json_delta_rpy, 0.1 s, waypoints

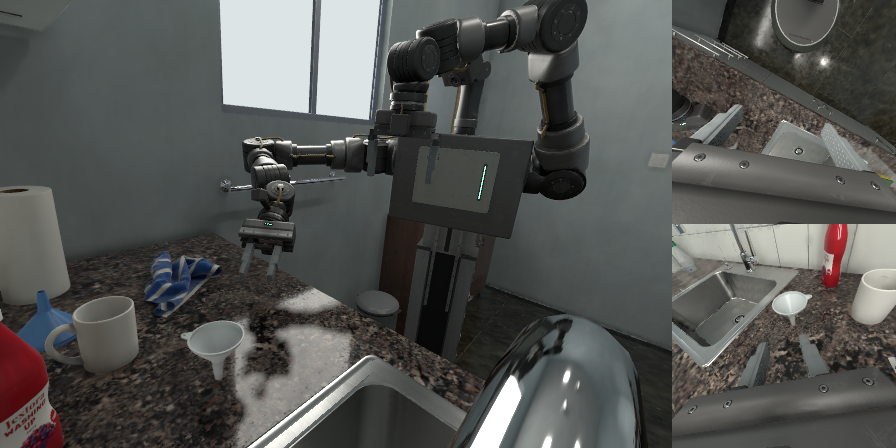R 653 -271 119, 80 35 -48, 41 -91 1, 42. L 451 -72 314, 0 0 -100, 0 100 0, 110. Camera 1088 99 396, -86 -41 -29, -45 89 7

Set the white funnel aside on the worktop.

{"right": {"position": {"x": 50.5, "y": 15.0, "z": -34.5}, "rotation": {"roll": 2.9, "pitch": -4.7, "yaw": -4.4}}, "left": {"position": {"x": 0.0, "y": -0.4, "z": -0.1}}}
